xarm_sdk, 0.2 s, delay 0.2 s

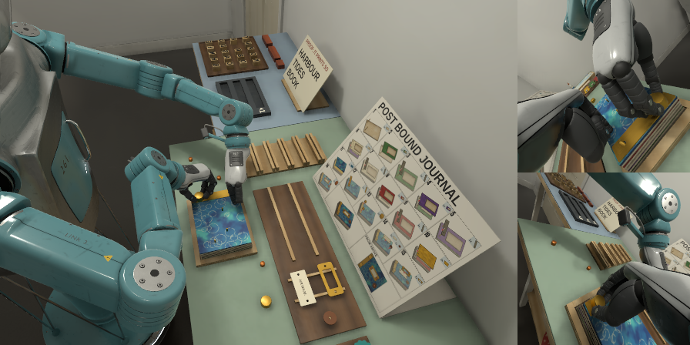R 418 -59 59, 2 1 -100, 89 45 2, 15, tips 14 31 124, 20 62 125, 4 60 125. L 508 -96 55, -3 -21 -98, 17 96 -21, 0, tips 21 -44 80, 17 -46 124, 6 -44 75. Base. Camera 425 -648 781, 17 65 -74, 97 -25 1
right.set_servo_cartesian([418.2, -58.7, 58.9, 178.6, -0.2, 116.7])
right.set_gripper_position(135)
right.move_thumb(14.1, 30.9, 123.7)
right.move_index(20.5, 62.3, 125.2)
right.move_middle(4.0, 60.1, 124.8)
left.set_servo_cartesian([507.5, -96.3, 54.5, -167.7, 0.2, 170.2])
left.set_gripper_position(0)
left.move_thumb(21.4, -43.7, 80.4)
left.move_index(17.5, -46.0, 123.9)
left.move_middle(5.8, -43.8, 74.8)
base.move(0.0, 0.0, 0.0)

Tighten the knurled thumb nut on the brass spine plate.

right.set_servo_cartesian([418.2, -58.6, 59.9, 178.7, 0.1, 100.3])
right.set_gripper_position(1)
right.move_thumb(23.7, 55.0, 114.6)
right.move_index(19.6, 45.4, 118.8)
right.move_middle(4.7, 52.9, 122.0)
left.set_servo_cartesian([506.9, -96.9, 49.3, -167.9, 0.1, 170.2])
left.move_thumb(21.4, -44.1, 80.1)
left.move_index(14.5, -57.5, 126.9)
left.move_middle(5.8, -43.8, 74.7)
